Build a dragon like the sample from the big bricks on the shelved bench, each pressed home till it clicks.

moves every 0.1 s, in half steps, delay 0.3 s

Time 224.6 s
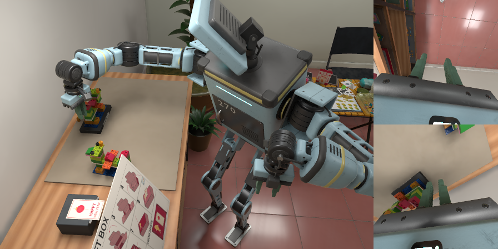C543 R388698475499600499456499410013e434659534 L562696378500600500598500480040e635657359

R432498586500476500500
R434502586502478502500
R437522580502478502500
R444548571500476500500
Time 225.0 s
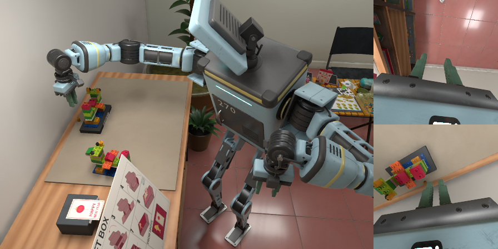C543 R374697494500600499472499404013e435659538 L562696378500600500598500480040e635657359

R461578549500476500500
R476596525502478502500
R489602509502478502500e500538498
R498594502500478500500e500536498
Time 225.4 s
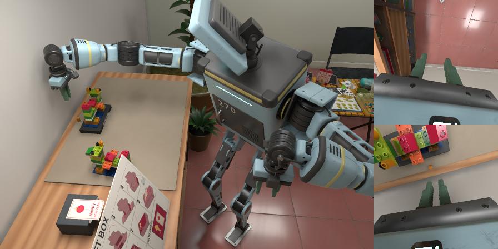C543 R362704511500600499488499401013e434659535 L562696378500600500598500480040e635657359

R500574500500480500500e502530498
R500552498500484500500
R500526498
R500508500500498500500
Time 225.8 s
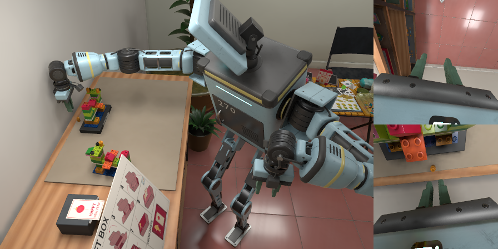C543 R360725513500600500505500400013e434667533 L562696378500600500598500480040e635657359

R500500500
hold
hold
hold
hold
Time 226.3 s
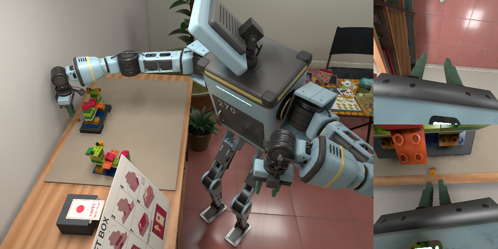C543 R360730512500600500510500401013e434670532 L562696378500600500598500480040e635658359

R511508506500504500500
R521516511500506500500
R517520510
R508522503500502500500
R502520498
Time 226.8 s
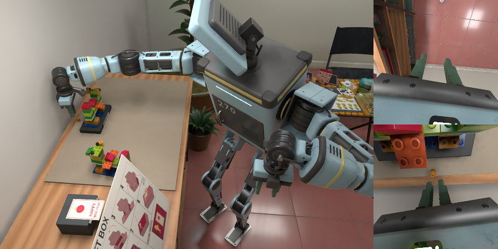C543 R361731513500600500508500400013e434671535 L562696378500600500598500480040e635658359

R498516498
R498510498
R500508500
hold
